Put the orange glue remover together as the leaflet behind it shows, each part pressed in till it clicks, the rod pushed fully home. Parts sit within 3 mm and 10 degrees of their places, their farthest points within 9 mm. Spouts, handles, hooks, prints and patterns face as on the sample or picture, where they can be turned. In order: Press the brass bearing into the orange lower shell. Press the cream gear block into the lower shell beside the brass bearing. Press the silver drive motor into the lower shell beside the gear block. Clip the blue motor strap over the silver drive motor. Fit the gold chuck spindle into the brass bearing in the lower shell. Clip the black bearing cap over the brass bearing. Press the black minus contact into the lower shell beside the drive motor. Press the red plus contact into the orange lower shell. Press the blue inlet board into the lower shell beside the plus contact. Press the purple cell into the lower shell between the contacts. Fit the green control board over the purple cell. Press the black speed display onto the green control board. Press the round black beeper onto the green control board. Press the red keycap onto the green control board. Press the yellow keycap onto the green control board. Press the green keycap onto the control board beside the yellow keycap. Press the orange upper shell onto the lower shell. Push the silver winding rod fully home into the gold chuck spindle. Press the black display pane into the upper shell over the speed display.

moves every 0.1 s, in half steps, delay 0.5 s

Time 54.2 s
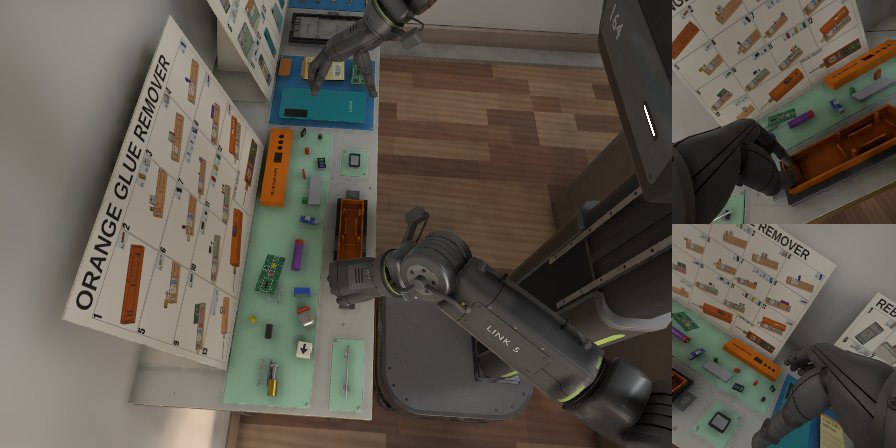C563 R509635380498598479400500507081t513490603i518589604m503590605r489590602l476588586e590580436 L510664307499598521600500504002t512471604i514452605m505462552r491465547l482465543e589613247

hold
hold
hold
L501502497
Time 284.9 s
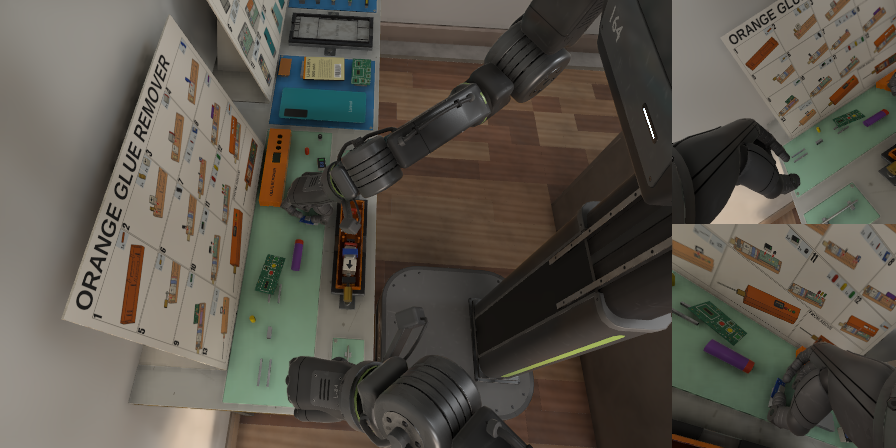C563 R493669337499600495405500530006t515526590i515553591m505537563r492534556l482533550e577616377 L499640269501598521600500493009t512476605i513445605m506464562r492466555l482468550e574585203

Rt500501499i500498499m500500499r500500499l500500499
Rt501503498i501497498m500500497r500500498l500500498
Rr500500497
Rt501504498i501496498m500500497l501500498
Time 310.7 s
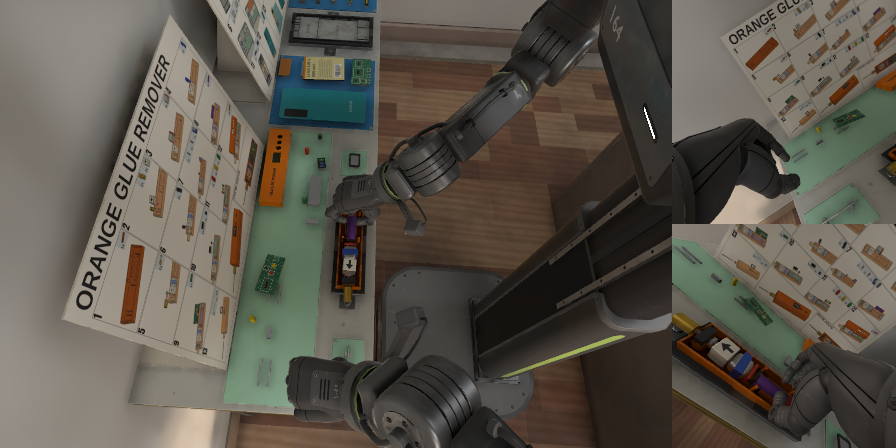C563 R512665333500600500401500513003t515528591i515550592m505536562r492534555l482533549e589615384 L499640269501598521600500493009t512476605i513445605m506464562r492466555l482468550e574585203

Rt500504500
Rt500500499
Rt500502498i501496498m500500499r500500498l500501499
R503502501m500500497l500500498
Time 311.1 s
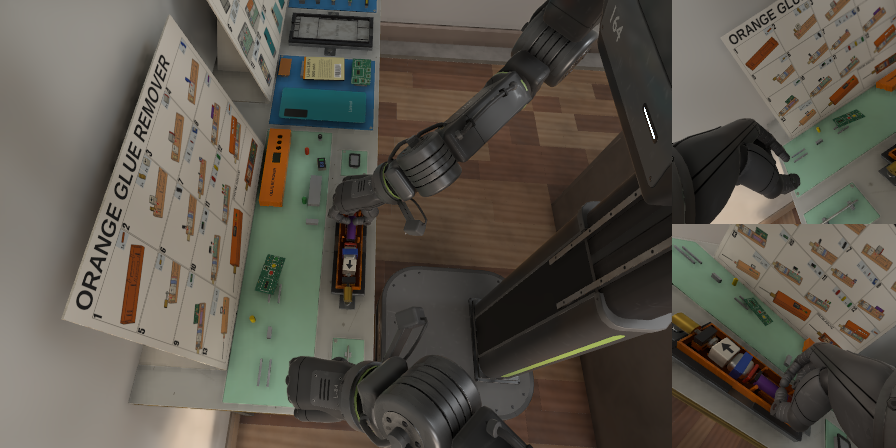C563 R512665333500600500401500513000t515532591i516544592m505536562r492534556l482532550e589615384 L499640269501598521600500493009t512476605i513445605m506464562r492466555l482468550e574585203

R503504501r500500497
R503508501m500500497l500500498
R503510501m500500498r500500498
R501510502m500500498r500501498
R503510501l500501499
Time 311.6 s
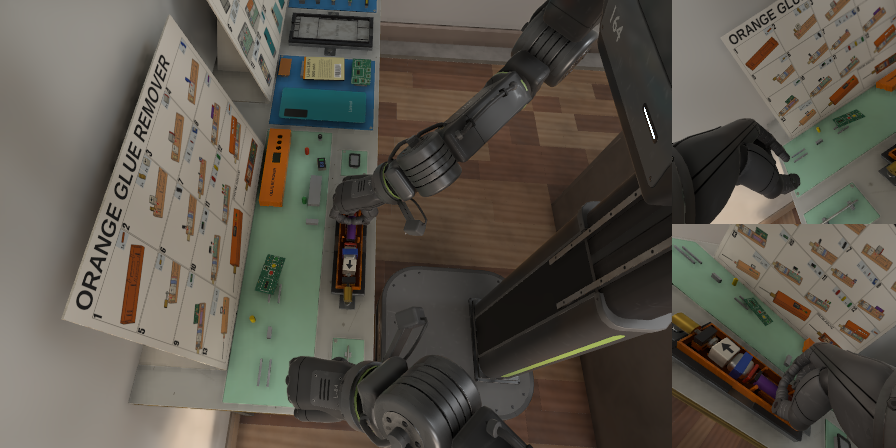C563 R512665333500600500401500513000t515533590i516543592m505536562r492534555l482533549e589615384 L499640269501598521600500493009t512476605i513445605m506464562r492466555l482468550e574585203

R503510501t501505498i501496498
Rt501507497i501494497m500501498r500500498l501501498
Rm500500497
Rr500500498l500501498
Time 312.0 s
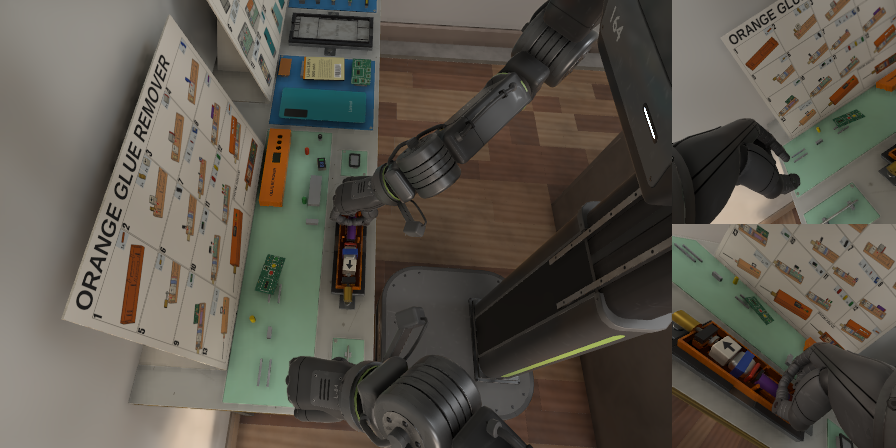C563 R512666333500600500401500513000t514533590i517542591m505537558r492534552l482533547e589615384 L500639269501598521600500493009t512476605i513445605m506464562r492466555l482468550e574585203

R501508504m500500498r500501498l500500498
Rm500501498l500500498
Rr500501498l500501499
Rl500501499 L499500503t500505500i500495500
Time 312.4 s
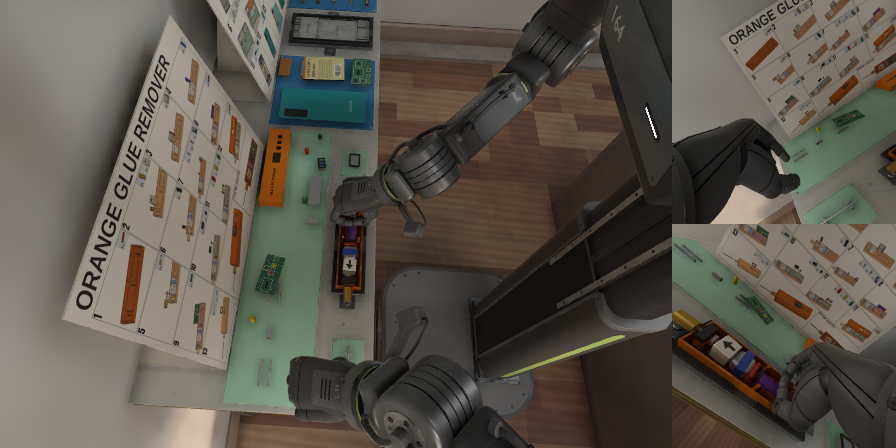C563 R512667333500600500401500513000t514533589i517541590m505537556r492535550l482534546e589615384 L500639269501598521600500493009t512476605i513445605m506464562r492466555l482468550e574585203

L498500505
R501502504 L492506513
R501494504 L481516526502504499500
R501480510500500500500e498498513 L465528546504506499500
R500464519498500501500e498494526 L450542568506510500500
R497448541494498502500 L437552586506512500500
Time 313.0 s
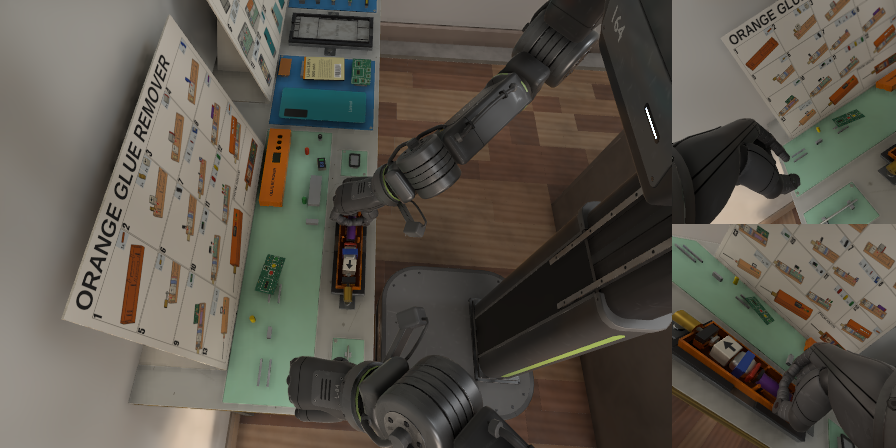C563 R512667333499600500401500513000t514533589i516541590m506538553r492536547l482535543e589615384 L500639269501598521600501493010t512477605i513444605m506464562r492466555l482468550e574585203

R495440570492498501500 L430558597506512500500
R492436598488496502500 L427560602506514500500
R490436618485496501500 L427560602508514499500
R490438630485494501500 L433554593508512499500
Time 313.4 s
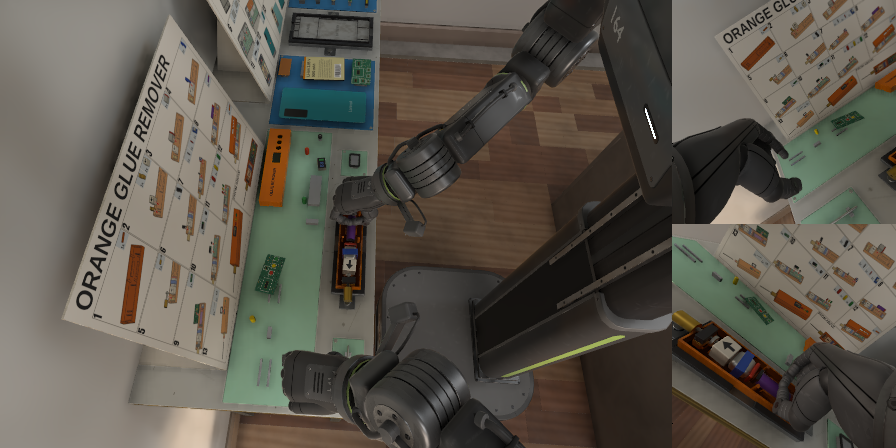C563 R512666333500600500401500513000t514533590i516541591m506538553r492536547l482535543e589615384 L497642271502598522600500492016t512481605i513440605m506464562r492466555l482468550e572588206

R490440635484494502500 L445546579506510500500
R488440636484494502500t501503499i500498499m500500499e508414633 L458534557
R489440633484496502500t501502499i500499499m500500501r500500501l500499501e505402630 L475522536503504501500
R489442620486496503500m500499502r500499502l501499502
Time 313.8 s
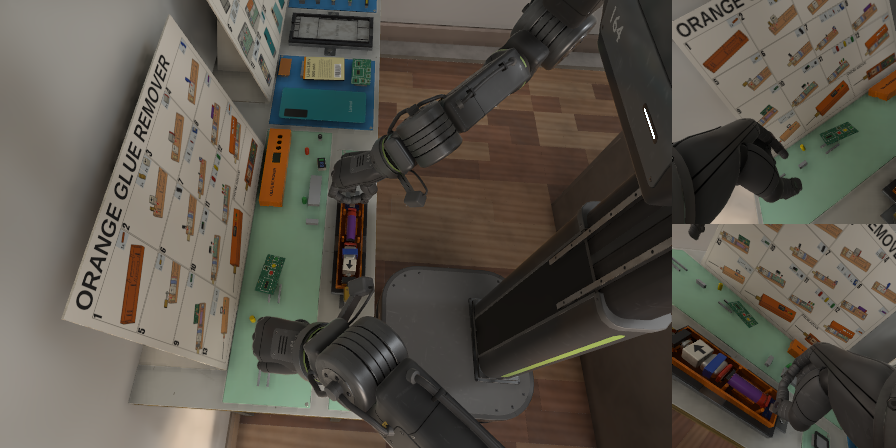C563 R511658341499600496401500512000t514533590i516541591m506538553r492536547l482535543e590613394 L487650285504597525599500485017t512481605i513440605m506464562r492466555l482468550e563599219

R491450603488496502500t501502499m500499503r500499503l501499503
R492462575m500500503
R495476546494498500500m500500502
R498486524r500500501
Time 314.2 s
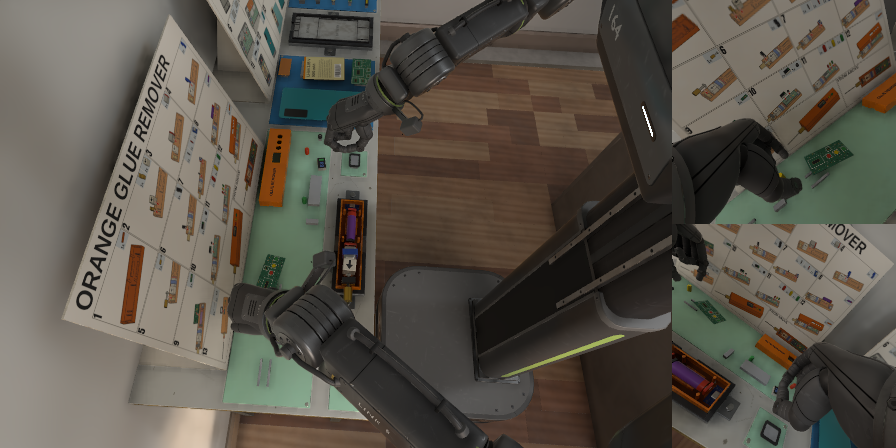C563 R509649362499599488400500509000t514533590i516541591m506538553r492536547l482535543e592603413 L477658298506596528598500479017t512481605i513440605m506464562r492466555l482468550e553604231

Rm500500501
hold
hold
hold
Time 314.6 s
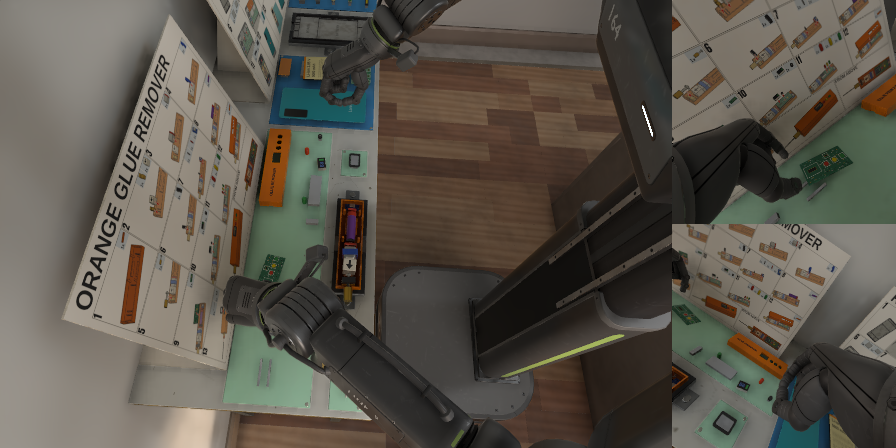C563 R508640380499598480400500507000t514533590i516542591m506537556r492535550l482534545e593587431 L476660300506596529598500479017t512481605i513440605m506464562r492466555l482468550e552605233

Rt500501499i501499499
hold
R503500497
hold
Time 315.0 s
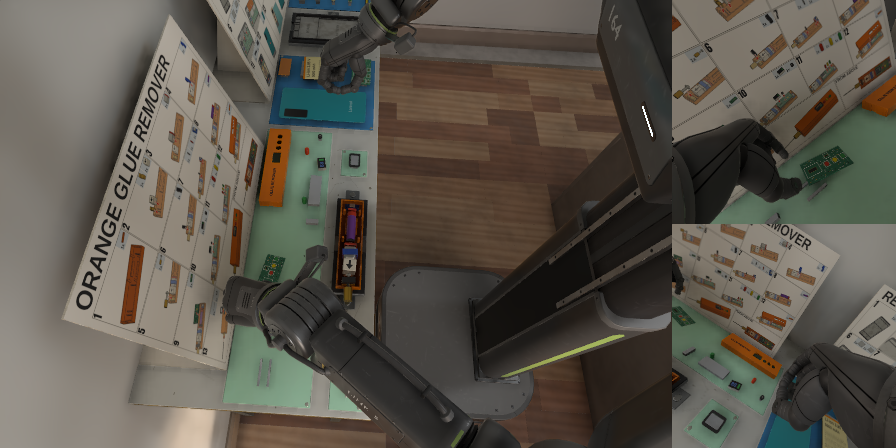C563 R507639382499598479400500507000t514533590i516542591m506537557r492535551l482534546e593585432 L476660300506596529598500479017t512481605i513440605m506464562r492466555l482468550e552605233

hold
Ri500498499
hold
R501498497t501502499
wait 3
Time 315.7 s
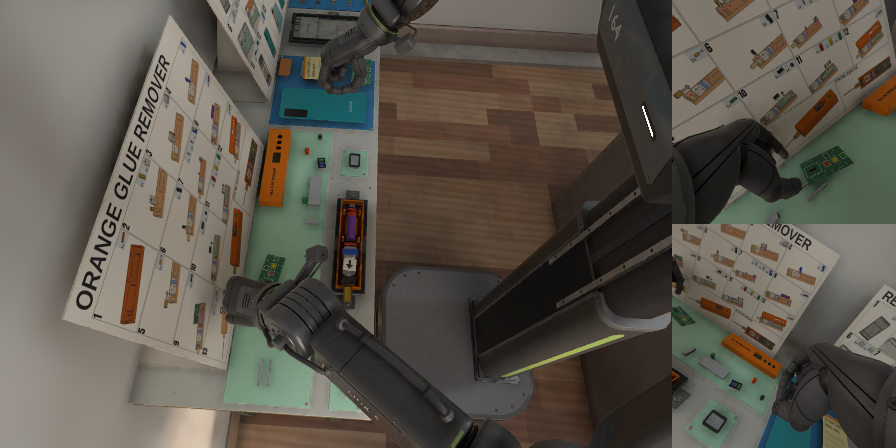C563 R507639382499598479400500507000t514533590i517542591m506537557r492535551l482534546e593585432 L476660300506596529598500479017t512481605i513440605m506464562r492466555l482468550e552605233

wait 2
L503500501
L502502506502500499500
L506506517508500499500
L509512531512502498500
L511520545518502496500
L513524550520502495500
L511528545518500496500
L509530533514500497500
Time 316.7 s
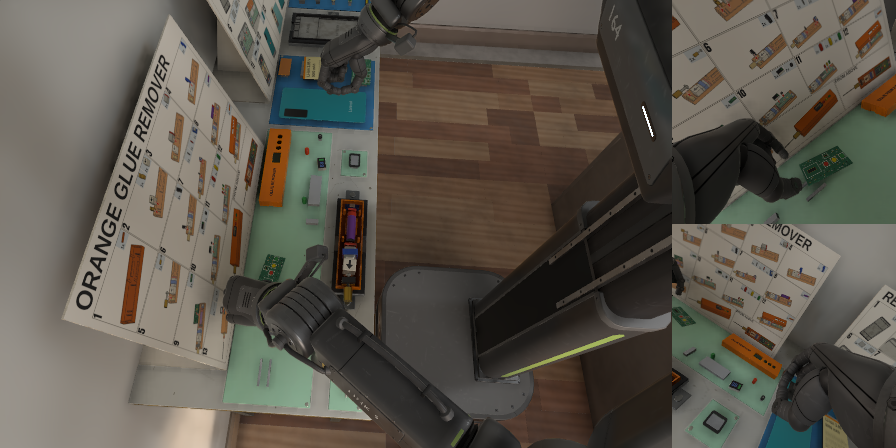C563 R507639381499598479400500507000t515533590i517542591m506537557r492535551l482534546e593585432 L476660301506595530598500479017t512481605i513440605m506464562r492466555l482468550e552605234

L507528519
L505524509
L503516503
L502510499
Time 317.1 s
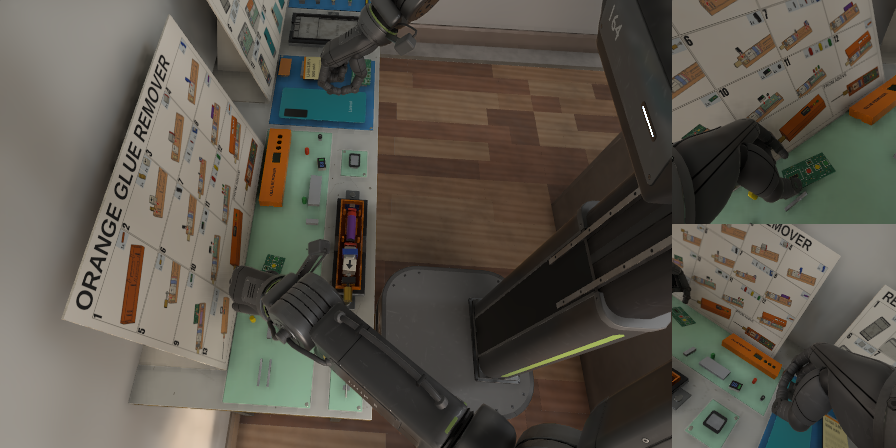C563 R507639381499598479400500507000t515533590i517542591m506537557r492535551l482534546e593585432 L477663307509593537597500478017t512481605i513440605m506464562r492466555l482468550e552606237

hold
hold
hold
L502500499t500496500i500502500
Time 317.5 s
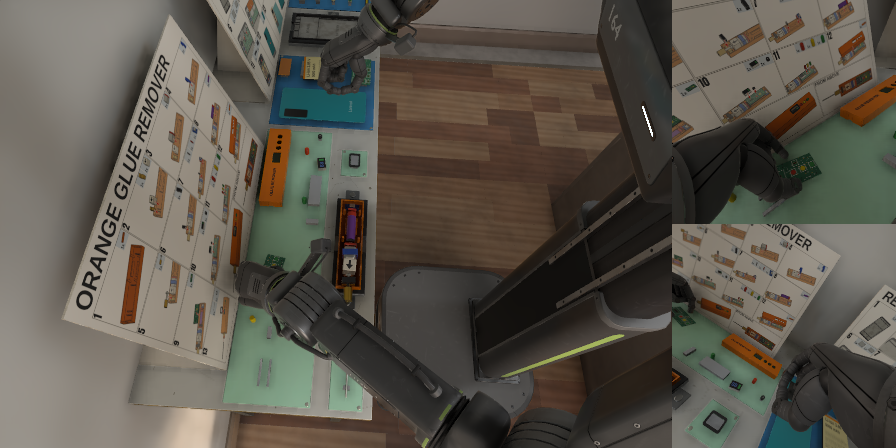C563 R507639381499598479400500507000t515533590i517542591m506537557r492535551l482534546e593585432 L478667311509591541597500478017t512481605i513440605m506464562r492466555l482468550e552607240

L502502499t500497500
Lt501492499i501506499m500499499r500500499l500499499
Lm500500498r500500497l501500498
Lt500493498i500506498m500500497
Lt500491498i500507499l501500498
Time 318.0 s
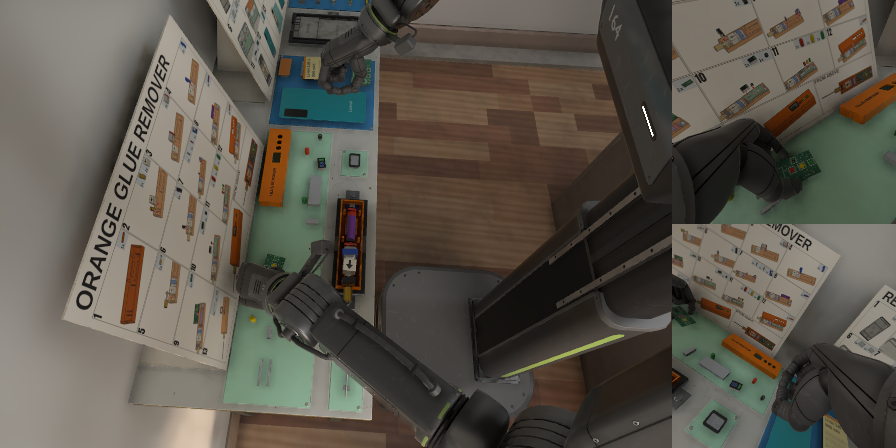C563 R507639381499598479400500507000t515533590i517542591m506537557r492535551l482534546e593585432 L478668311509591541597500478017t512481605i513440605m506464562r492466555l482468550e552608241

Lt500491498i500507499m500500497r500500498l500500498
Lt500492498r500500498
Li501507498m500500497r500500498l500500498
Lr500500498
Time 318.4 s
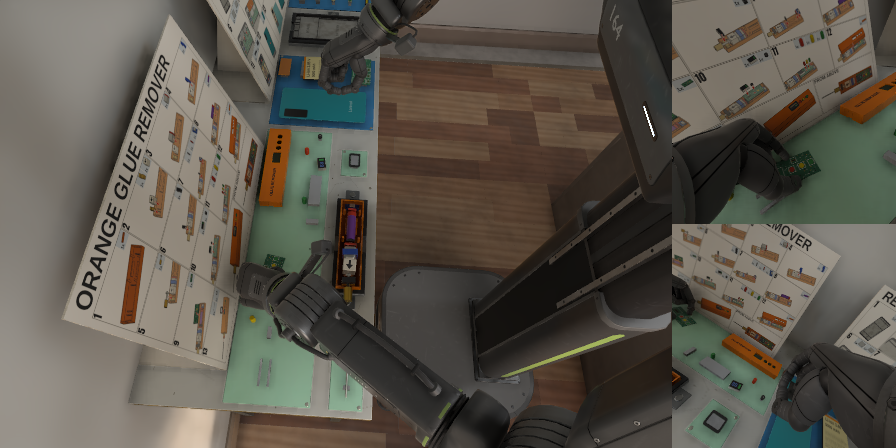C563 R507639381499598479400500507000t515533590i517542591m506537557r492535551l482534546e593585432 L478668311509591541598500478012t513478605i514443605m506464560r492466554l482467549e552608241

Lm500500497r500500498l501499498
hold
hold
Lm500499499r500499498l500499499
L502500499
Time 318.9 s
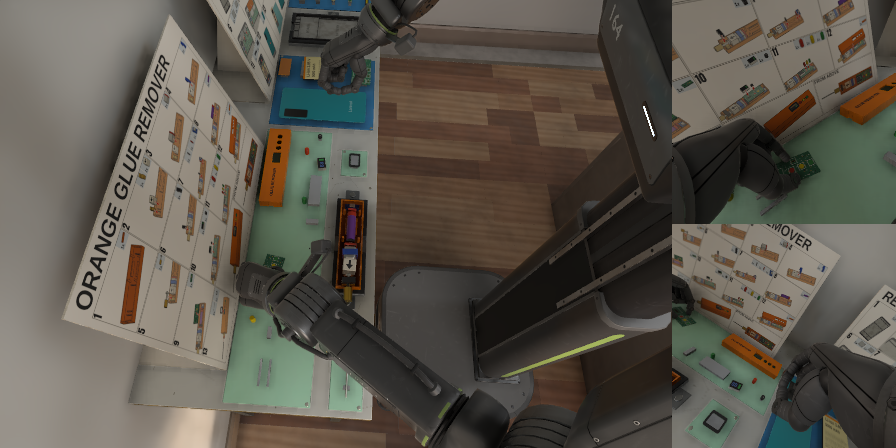C563 R507639381499598479400500507000t515533590i517542591m506537557r492535551l482534546e593585432 L478668311509591541597500478009t514476604i513445605m506464556r492466551l482467546e551608241

L501492497
L504480499
L510464503t500493499i501505499m500499499r499499499l499499499
L520452510500498500500t500497499i500502499m500499500r499499500l500499500
L545456527500494500500t500498500i500501500m500500502r500499501l500500501
L572464543500490500500r500500502l501501502e558522514
L595476560500486500500t500498499m500501503
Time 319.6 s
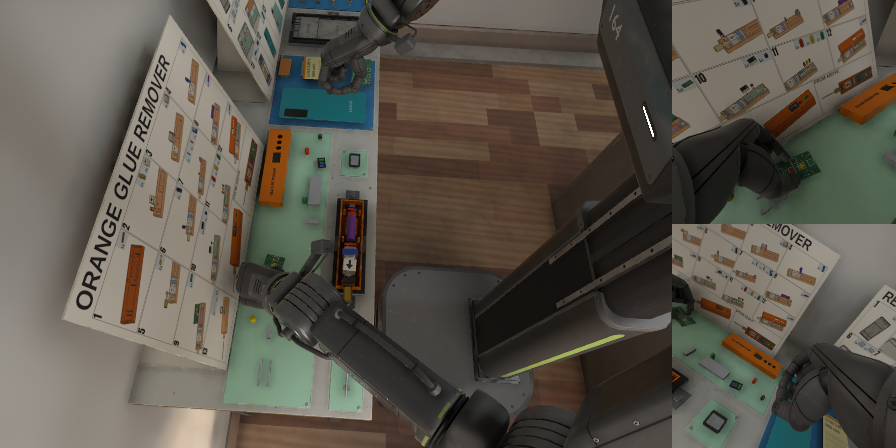C563 R507639381499598479400500507000t515533590i517542591m506537557r492535551l482534546e593585432 L478668311509591541598500478009t513476604i513445605m506463553r492465548l482466543e551608241

L613486569501482502500t500497499i500503499
L622494576501482502500t500496499i501504499m499500500
L621496574501482502500t500495499i501506499m500500499r500500499l500500499
L608498566500484500500t500493498i501507498m500500498l500499499e600518562
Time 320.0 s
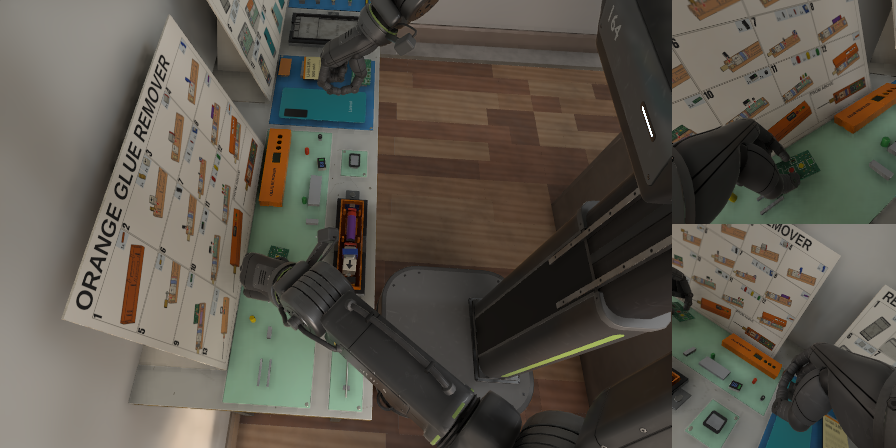C563 R507639381499598479400500507000t515533590i517542591m506537557r492535551l482534546e593585432 L483661314509591541598500480009t513475604i513445605m506462554r492465548l482465544e556609240

L589500554500486500500t500497499i500503499r500499499e573510544
L561500536500490500500t500498499i500501499m500499500e540504524
L537500521m500500501r500500501l500501501e515500507
Lt500498500m500500502r500501502e502500499
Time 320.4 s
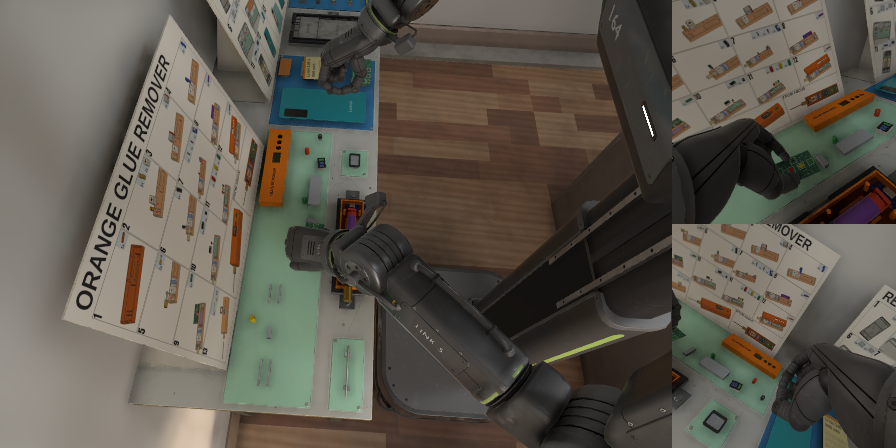C563 R507639381499598479400500507000t515533590i517542591m506537557r492535551l482534546e593585432 L498660324505591542599500488009t513475604i513445605m505463556r492465549l482466545e568613245

Li500502500l500501502
hold
L501500497
hold
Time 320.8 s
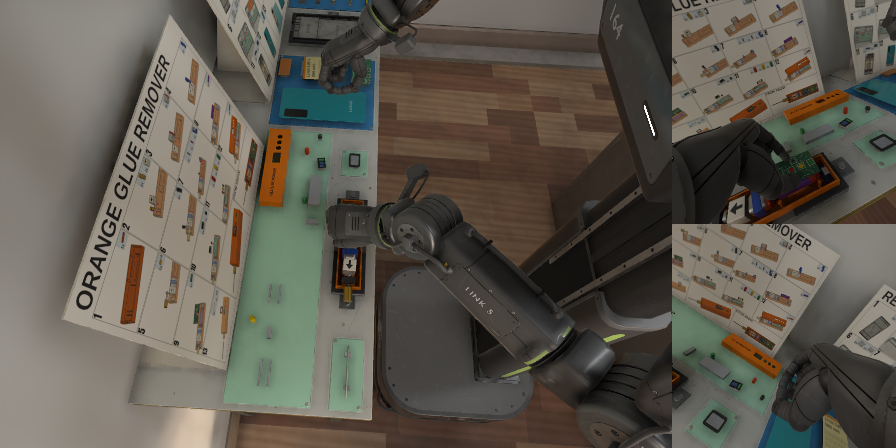C563 R507639382499598479400500507000t515533590i517542591m506537557r492535551l482534546e593586432 L511660332502591542600501495009t513475604i513444605m506463554r492464548l482465544e581616253

hold
hold
hold
hold
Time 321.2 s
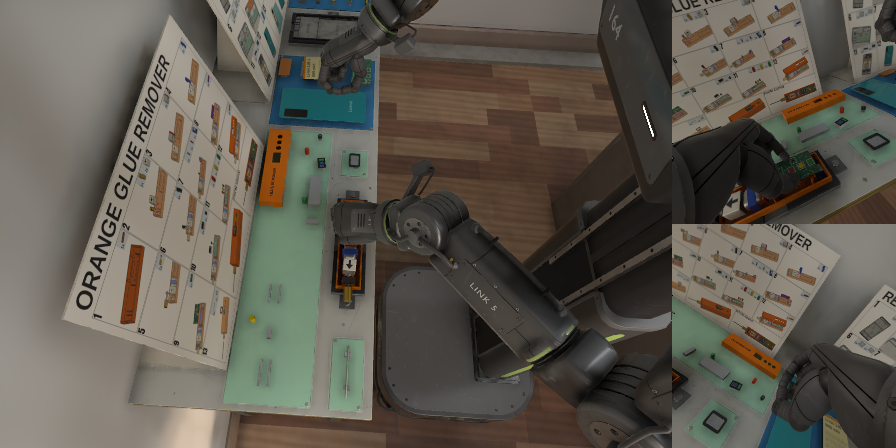C563 R507639381499598479400500507000t515533590i517542591m506537557r492535551l482534546e593586432 L512660333501591542600500496009t513475604i513444605m506463556r492465550l482466546e582616253

hold
L504502499
L504506499502498499500
L505510496
L503512497
L503512497
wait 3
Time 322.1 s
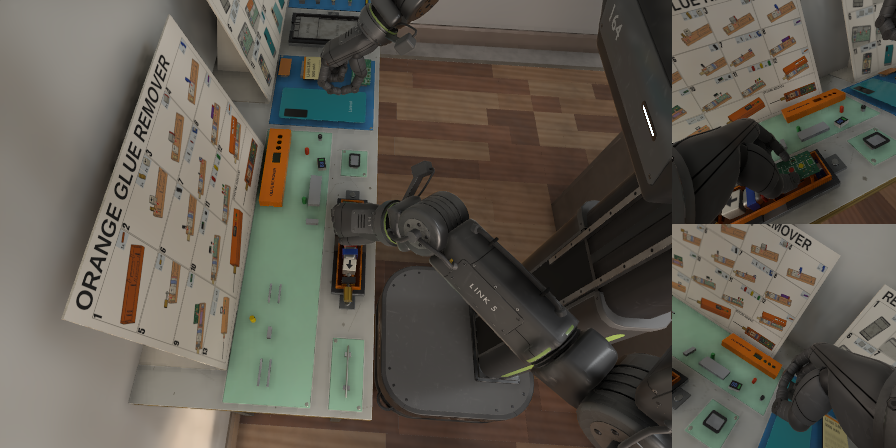C563 R507639381499598479400500507000t515533590i517542591m506537557r492535551l482534546e593585432 L513660333502591542600500496009t513475604i513444605m506463556r492465550l482466546e582616253

hold
Ri500498499
hold
hold
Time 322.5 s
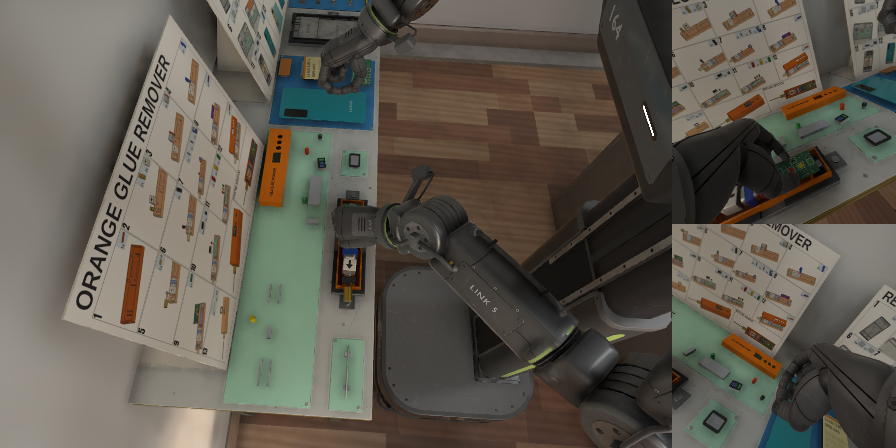C563 R507639381499598479400500507000t515533590i517542591m506537557r492535551l482534546e593585432 L513662333501590543600500496009t513475604i513444605m506463556r492465550l482466546e582616254

L501502497
L501504497
L501506497
L501510497t500498499i500503499
L501512497t500496499i500504499l501500499
Lt500495499i501505499m500500499r500499499
L503512497t500494499i501506499m500500498r500499498l500499498
Lt500493498i501507498
Li500508498m500499498r500499498
Lt499493498l500500499
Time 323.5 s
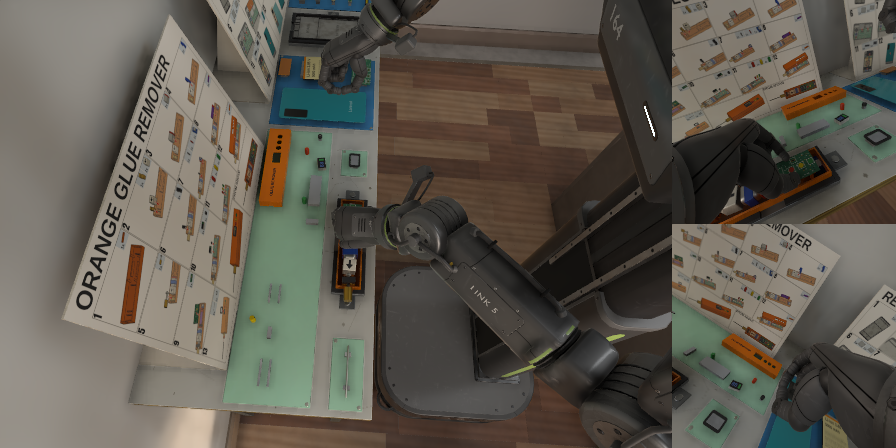C563 R507639381499598479400500507000t515533590i517542591m506537557r492535551l482534546e593585432 L513662333501590543600500496009t514475604i513445605m506463556r492465550l482466546e582616254

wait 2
L501514497
L501516497
L501520497
L502522499
hold
L504520499
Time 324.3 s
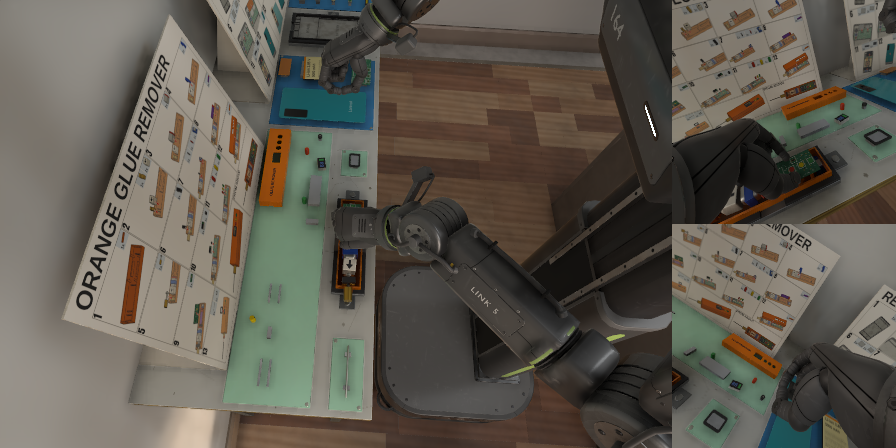C563 R508639381499598479400500507000t515533590i517542591m506537557r492535551l482534546e593586432 L513662333501590543600501496009t514475604i514445605m506462553r492464547l482465543e582616253

hold
hold
L502512499
L504504499
hold
